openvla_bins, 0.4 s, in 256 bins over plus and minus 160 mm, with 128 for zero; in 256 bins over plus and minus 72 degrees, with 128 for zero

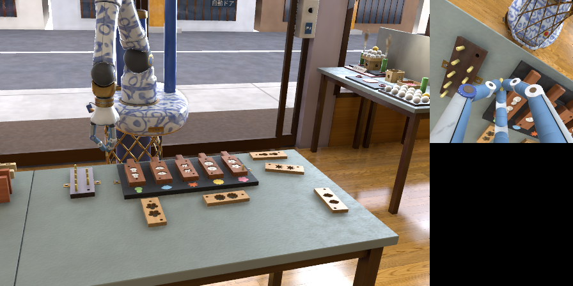R -366 14 1432, -5 93 37, 95 -7 30, 2, tips 0 -9 146, 8 5 146, -8 4 146. Base. Camera 664, 5 -93 -37

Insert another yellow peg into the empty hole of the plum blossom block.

198 124 145 128 128 128 0 128 128 128 128 128 128 128 128 128 128 128 128
